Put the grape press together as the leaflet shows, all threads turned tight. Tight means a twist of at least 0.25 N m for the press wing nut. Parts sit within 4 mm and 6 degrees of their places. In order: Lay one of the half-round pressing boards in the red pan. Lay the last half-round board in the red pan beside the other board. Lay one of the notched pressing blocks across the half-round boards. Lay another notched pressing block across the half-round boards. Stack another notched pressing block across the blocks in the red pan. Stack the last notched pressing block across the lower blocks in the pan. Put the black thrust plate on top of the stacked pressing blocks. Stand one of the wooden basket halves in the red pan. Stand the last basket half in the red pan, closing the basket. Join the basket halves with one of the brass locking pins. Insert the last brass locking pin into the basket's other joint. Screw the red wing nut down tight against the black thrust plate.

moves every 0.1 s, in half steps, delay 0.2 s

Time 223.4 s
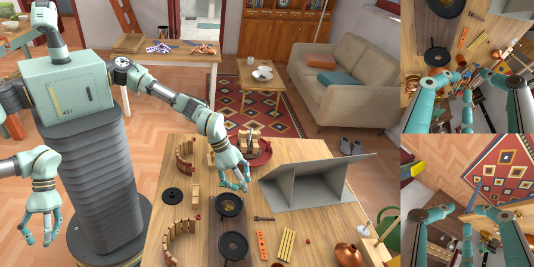C537 R391679348504580440598509518040t500466646i520511647m477514646e332614348 L542658389548583470564491576040t500535647i519489646m477487646e500637470

L484490517503508503500
L467484535505516503500
L444490563509528506500
L426506581512540509500
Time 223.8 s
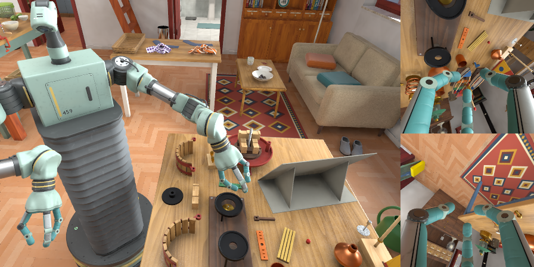C537 R391679348504580440598509518040t500466646i520511647m477514646e332615348 L542659388547583470564491576040t500535647i519489646m477487646e500637470

L414526595514546511500
L407544600513550513500
L407558600513550513500
L408568598511550513500
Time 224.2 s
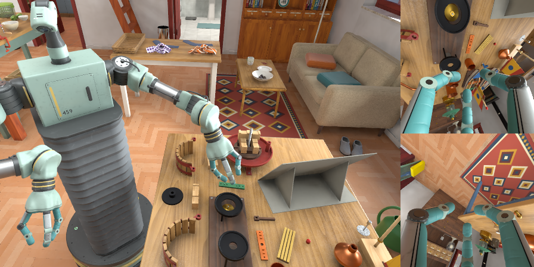C537 R391679348504580440598509518040t500466646i520511647m477514646e332614348 L532659399539586467577490563040t500535647i519489646m477487646e504639481

L410574594509550512500e494544605
L413580593507548512500
L416584589506546512500
L419590586504544509500
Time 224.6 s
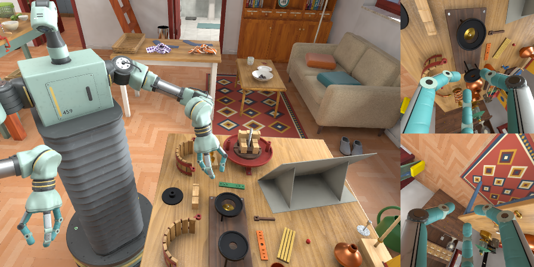C537 R391679348504580440598509518040t500466646i520511647m477514646e332615348 L518669413524590464591492540040t500535647i519489646m477487646e505644499

L424596581502540509500
L427604575500538508500e462548594
L433610569501534506500e456552584
L440612564501532506500e452554575
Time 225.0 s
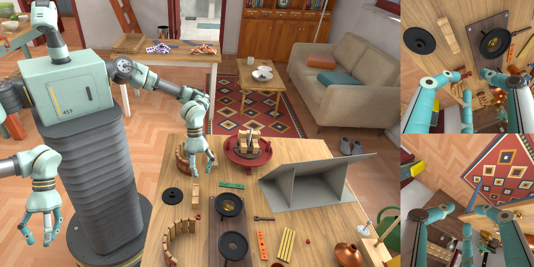C537 R391679348504580440598509518040t500466646i520511647m477514646e332615348 L505683426510592462598496517040t500535647i519489646m477487646e501651515

L451608552499524504500
L461598542500516502500
L473580529
L481560518500504500500
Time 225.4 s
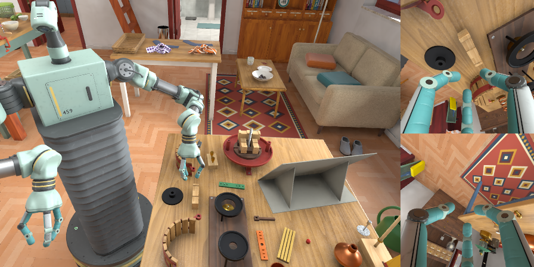C537 R391679348504580440598509518040t500466646i520511647m477514646e332615348 L495700436500592461600500500040t500535647i519489646m477487646e494658528

L488538509
hold
hold
hold
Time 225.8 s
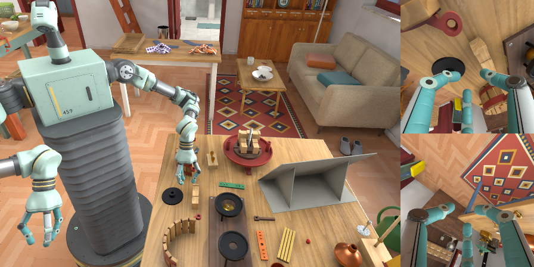C537 R391679348504580440598509518040t500466646i520511647m477514646e332615348 L491711439499592461600500496040t500535647i519489646m477487646e489663533

hold
hold
Lt500510499i499501500m505503500
hold
hold
